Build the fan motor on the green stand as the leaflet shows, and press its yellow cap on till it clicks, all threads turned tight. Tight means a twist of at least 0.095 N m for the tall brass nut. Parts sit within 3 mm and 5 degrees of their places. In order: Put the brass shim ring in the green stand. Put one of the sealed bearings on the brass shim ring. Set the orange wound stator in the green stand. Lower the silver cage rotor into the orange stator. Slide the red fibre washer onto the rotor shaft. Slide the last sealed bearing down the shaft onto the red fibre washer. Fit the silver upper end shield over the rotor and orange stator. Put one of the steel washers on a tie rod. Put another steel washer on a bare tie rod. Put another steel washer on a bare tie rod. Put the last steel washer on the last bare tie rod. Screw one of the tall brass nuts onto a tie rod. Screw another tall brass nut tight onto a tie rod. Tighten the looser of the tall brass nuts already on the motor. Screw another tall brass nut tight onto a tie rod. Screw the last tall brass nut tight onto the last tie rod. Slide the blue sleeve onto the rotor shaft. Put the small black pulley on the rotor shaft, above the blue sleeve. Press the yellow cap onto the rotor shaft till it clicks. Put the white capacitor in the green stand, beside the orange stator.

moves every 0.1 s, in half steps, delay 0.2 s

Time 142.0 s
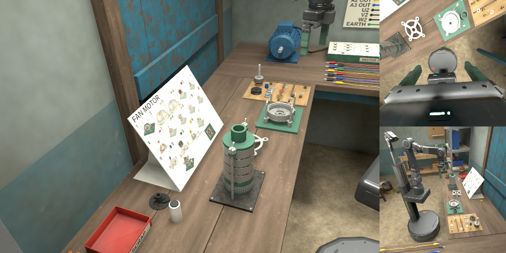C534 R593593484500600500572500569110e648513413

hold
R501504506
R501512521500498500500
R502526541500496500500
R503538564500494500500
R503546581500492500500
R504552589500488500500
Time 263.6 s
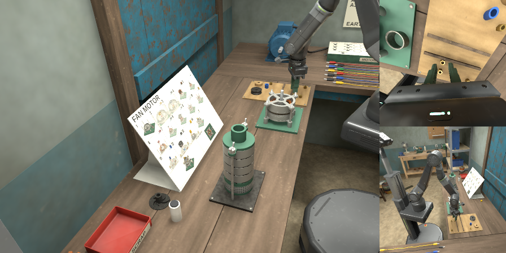C534 R609673564500600500502500600028e627532526

R500528500
R502522499
R502512499
R502504499
hold
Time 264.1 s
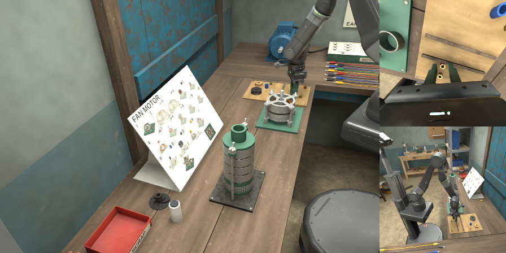C534 R609679564500600500502500600028e623535530

R502498499500500500472
hold
hold
hold
hold
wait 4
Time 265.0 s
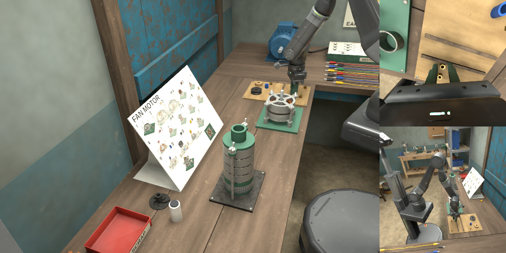C534 R609679564500600500502500600014e623536530

hold
R502484499
R501468497500498500500
R498452485500488500500
R494446471500474500500
R488442451500446500500
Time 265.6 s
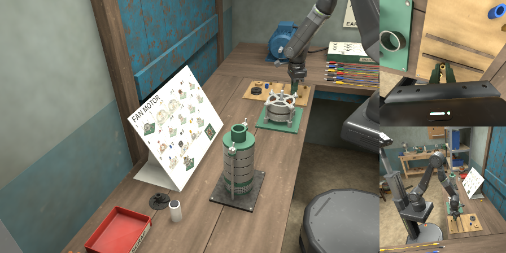C534 R609676564500600500502500600013e625534528

R481442436500418500500
R481444432500402500500
R483450435500398500500
R485454439498396501500
R485454441498396501500
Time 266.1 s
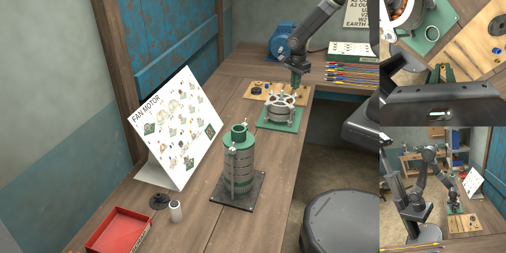C534 R605661551500600501447500585013e634524512

R485454441500398500500
R485456439500400500500
R485458441500410500500
R485462446498426501500
R489474455497446499500
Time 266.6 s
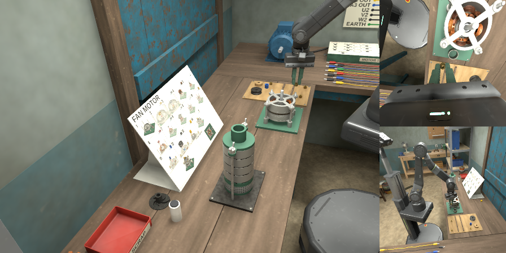C534 R600649534500600501400500506013e644517498

R492486465499464498500
R496502482500482500500
R499514494
R500514500
hold
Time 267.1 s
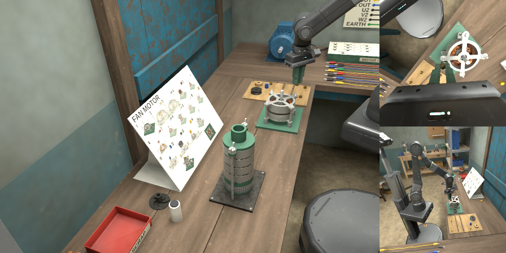C534 R597644524500600500408500461013e650515492

hold
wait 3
R501500502
hold
hold
hold
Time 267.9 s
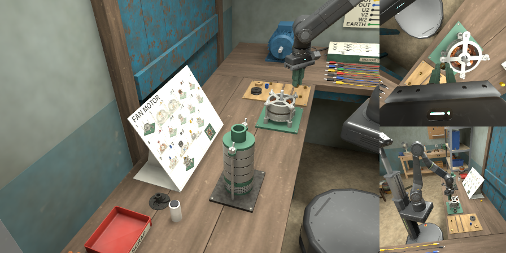C534 R597645524500600500408500461013e648516493

R500514500
R500526500
R500528500
R500522500
R501518502
R503514501
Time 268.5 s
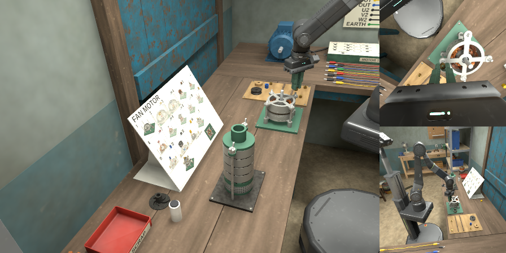C534 R597650524500600500408500461013e644517494

R502514499
R500512500
R500506500
hold
hold
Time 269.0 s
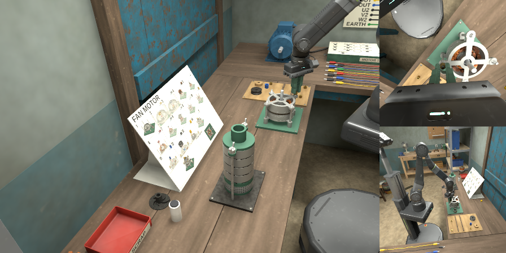C534 R597654524500600500408500461013e640518495

R500506500500532500500
R500506500500568500500
R500504500500592500500
R500504500500606500500
R500504500500612500500
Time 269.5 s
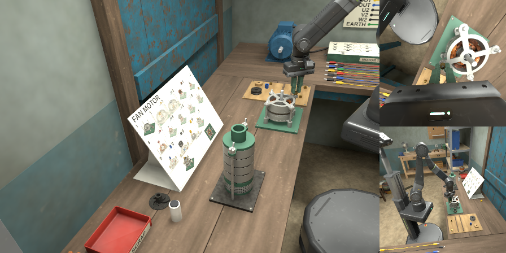C534 R597654524500600500400500492013e640518495

R500504500500612500500
R500504500500612500500
R500504500500614500500
R500504500500614500500
R498504501500614500500
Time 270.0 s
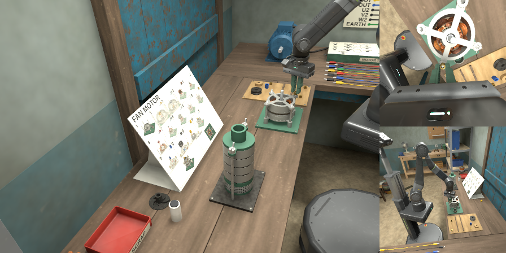C534 R597654524500600500441500581013e640518495

R498504501500614500500
R498504501500612500500
R498504501501612502500
R498504501501614502500
R498504501500614500500
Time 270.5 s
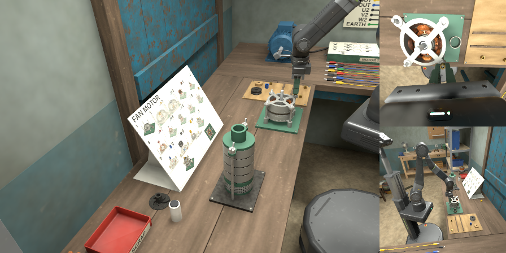C534 R597654524500600500530500595013e640518495

R499504503500614500500
R499504503500614500500
R499504503501612502500
R501504502501612502500
R501504502500614500500
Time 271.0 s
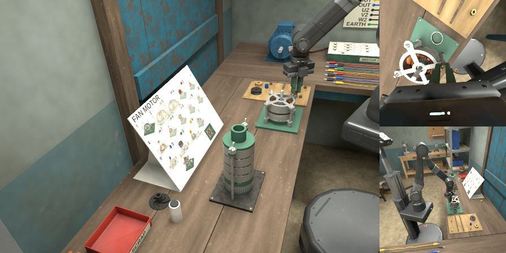C534 R597654524500600500599500512013e640518495

R501504502500614500500
R501504502500614500500
R501504502500612500500
R501504502500610500500
R501504502500600500500
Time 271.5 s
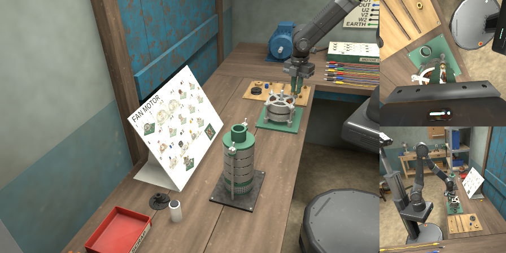C534 R597654524500600500568500427013e640518495

R501504502500584500500
R501502502500550500500
hold
hold
hold
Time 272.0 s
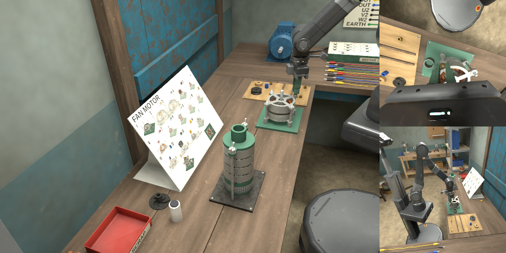C534 R597654524500600500496500400013e640518495

R501502502500500500510
R501502502500500500508
hold
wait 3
R500500500500480500500
R500500500500446500500
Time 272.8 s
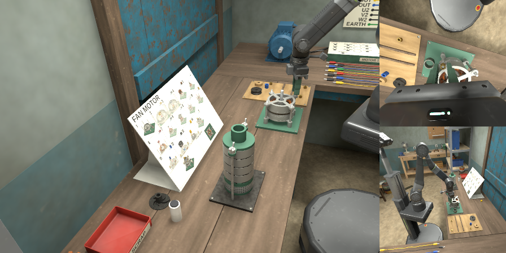C534 R597654524500600499495499400021e639519496

R500500500500416500500
R502500499500398500500
R502500499500390500500
R503502501500388500500
R501502502500388500500
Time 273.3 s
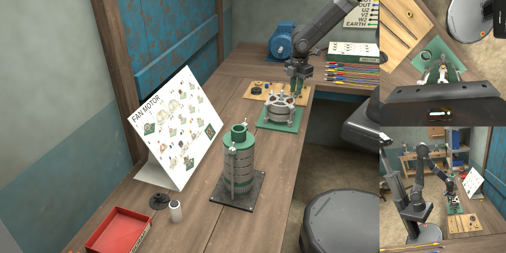C534 R597654524501600500558499418021e639519496

R500500500500388500500
R502500499500388500500
R502500499500388500500
R500500500500388500500
R501500502500388500500
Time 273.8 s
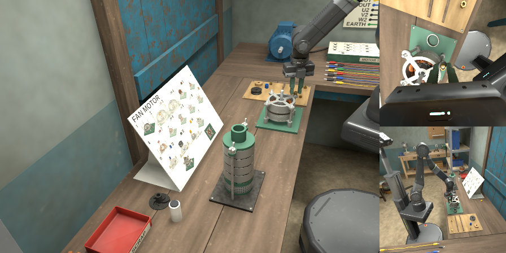C534 R597655524500600500600500508021e639519496

R503502501500388500500
R502502499500388500500
R502500499500388500500
R502500499500388500500
R503500501500388500500
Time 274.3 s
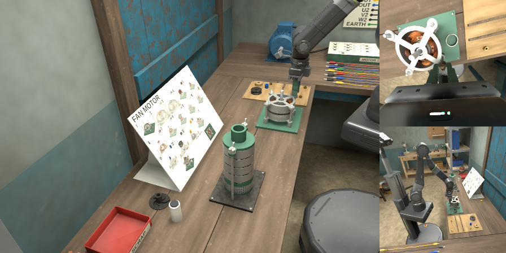C534 R597655524500600501543500590021e638519496

R500502500500388500500
R500502500500388500500
R500500500500388500500
R503500501500388500500
R503500501500388500500
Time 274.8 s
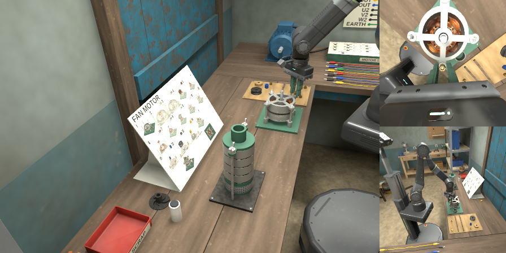C534 R597656524500600500444500583021e638519496

R502500499500388500500
R500500500500388500500
R500502500500394500500
R502502499500402500500
R502500499501428502500
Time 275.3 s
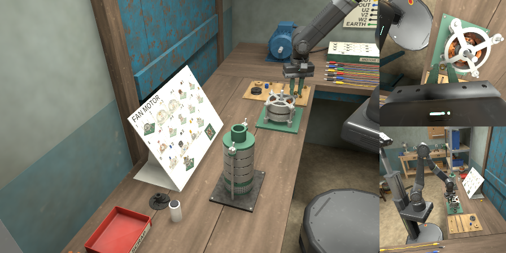C534 R597656524500600500400500494021e638519496

R503498501501466502500
R501498502500492500500
hold
R500500500500500500479
R502500499
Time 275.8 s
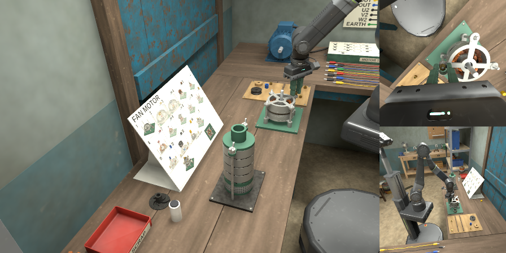C534 R597656524500600500411500454021e638519496

hold
hold
hold
hold
R500498500500520500500
R500498500500556500500
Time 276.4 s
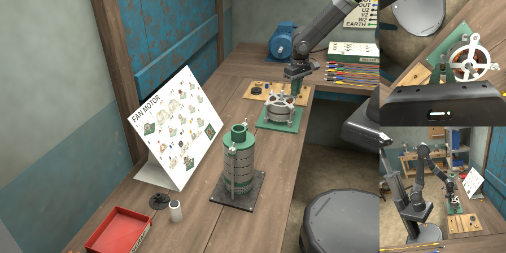C534 R597656524500600500411500454013e637519496

R500498500500586500500
R500498500500602500500
R500498500500610500500
R500498500500612500500
R500498500500612500500
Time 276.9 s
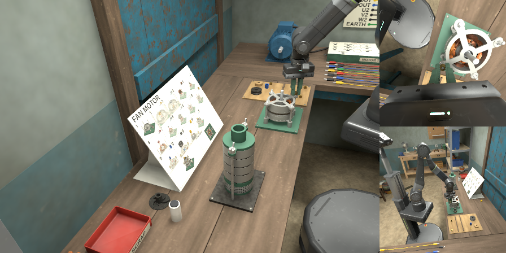C534 R597656524500600500400500508013e637519496

R500498500500612500500
R500498500500612500500
R498498501500612500500
R498498501500612500500
R498498501500612500500
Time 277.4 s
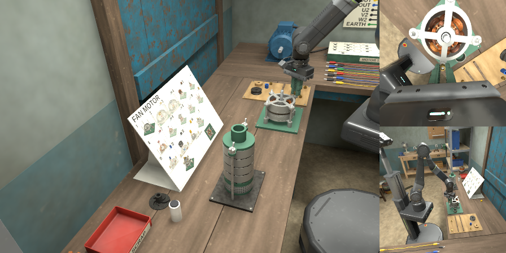C534 R597656524500600500456500590013e638519496

R498498501500612500500
R498498501500612500500
R498498501500612500500
R498498501500612500500
R499498503500614500500
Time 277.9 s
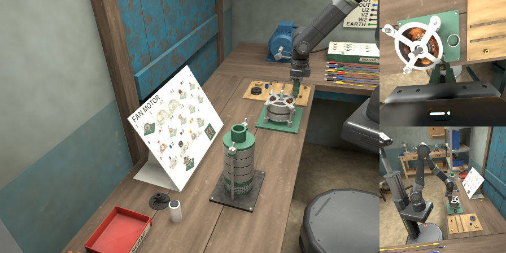C534 R597656524500600500546500589013e637519496

R499498503500614500500
R499498503502612499500
R499498503502612499500
R499498503500612500500
R499498503500612500500
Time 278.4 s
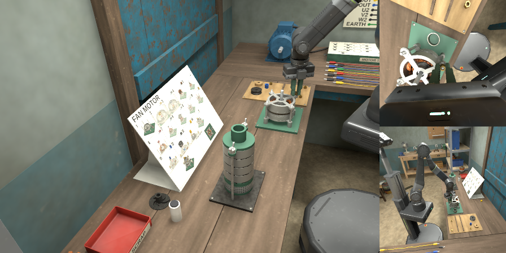C534 R597656524500600500600500494013e637519496

R501498502502612499500
R501498502502612499500
R501498502500606500500
R501498502500598500500
R501496502500572500500
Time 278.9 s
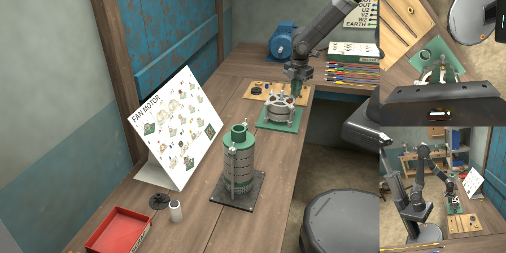C534 R597656524500600500546500411013e637519496

R501496502500536500500
hold
hold
R501496502500498500510
R501496502500498500508
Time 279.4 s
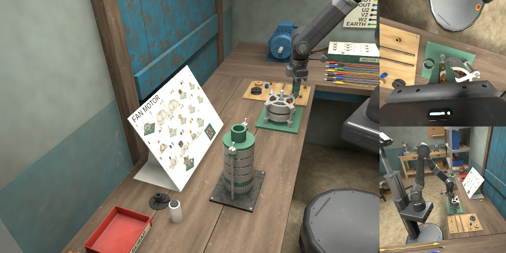C534 R597656524500600500495500400013e637519496

hold
hold
R502500499500494500500
R502500499500462500500
R502500499500428500500
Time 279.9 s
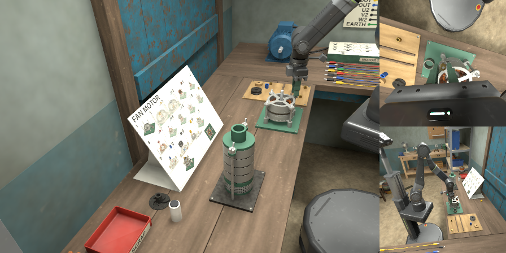C534 R597656524500600500495500400021e638519496

R502500499500404500500
R503500501500394500500
R503500501500390500500
R502498499500388500500
R500498500500388500500
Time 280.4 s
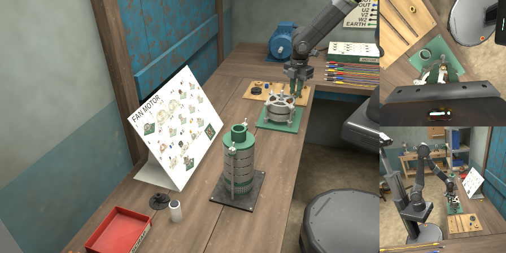C534 R597656524500600500566500425021e637519496

R500500500500388500500
R503500501500388500500
R503500501500388500500
R500498500500388500500
R500498500500388500500
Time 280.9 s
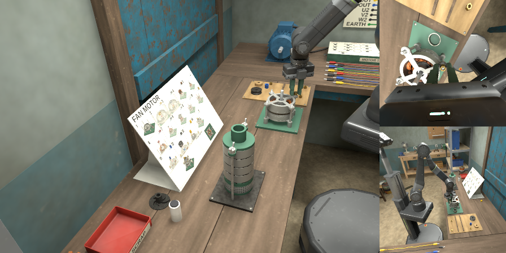C534 R597656524500600500598500518021e637519496

R502500499500388500500
R503500501500388500500
R502500499500388500500
R500498500500388500500
R500498500500388500500
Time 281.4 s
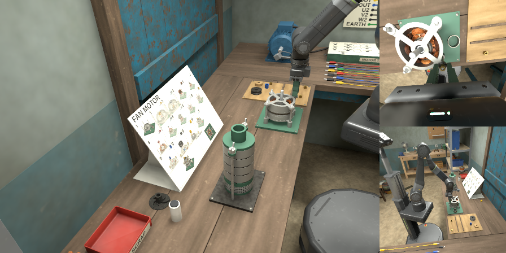C534 R597656524500600500534500594021e637519496

R501500502500388500500
R503500501500388500500
R502500499500388500500
R502498499500388500500
R502498499500388500500
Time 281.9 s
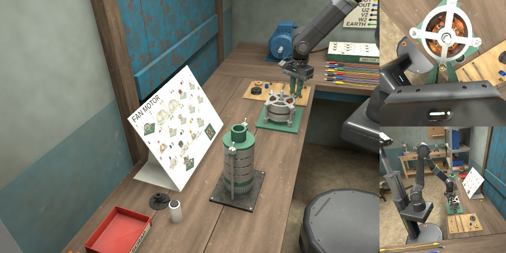C534 R597656524500600500436500577021e637519496

R500500500500388500500
R500500500500390500500
R503500501500398500500
R503498501500412500500
R502498499500446500500
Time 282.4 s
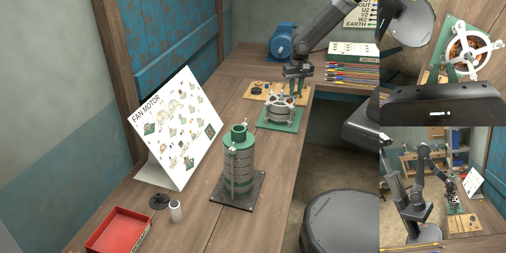C534 R597656524500600500401500485021e637519496

hold
hold
R501500502500500500479
hold
hold
